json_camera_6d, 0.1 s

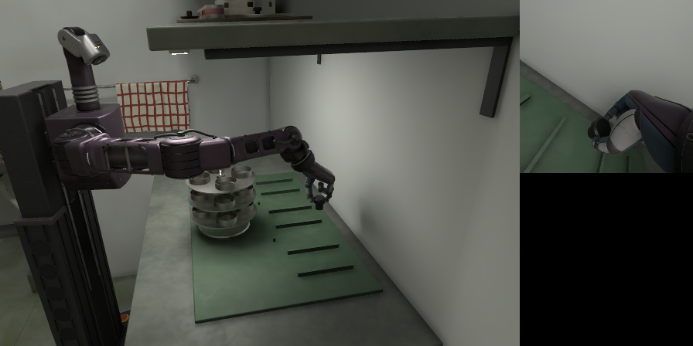R 165 69 979, 3 92 40, 100 -5 6, 17, tips 12 17 104, 12 57 105, 6 37 54, -8 33 49, -18 34 44. Base. Camera 1424, -3 -92 -39
{"arm": {"position": [0.165, 0.069, 0.979], "rotation": [-0.074, -0.393, 0.917, 0.997, -0.053, 0.057], "gripper": 0.017, "thumb": [0.012, 0.017, 0.104], "index": [0.012, 0.057, 0.105], "middle": [0.006, 0.037, 0.054], "ring": [-0.008, 0.033, 0.049], "little": [-0.018, 0.034, 0.044]}, "base": [0.000, 0.000, 0.000]}

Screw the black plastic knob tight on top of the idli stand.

{"arm": {"position": [0.117, 0.026, 0.969], "rotation": [-0.329, -0.367, 0.870, 0.944, -0.152, 0.293], "gripper": 0.003, "thumb": [0.013, 0.032, 0.101], "index": [0.015, 0.042, 0.101], "middle": [0.006, 0.038, 0.053], "ring": [-0.008, 0.034, 0.048], "little": [-0.018, 0.035, 0.043]}, "base": [0.000, 0.000, 0.000]}
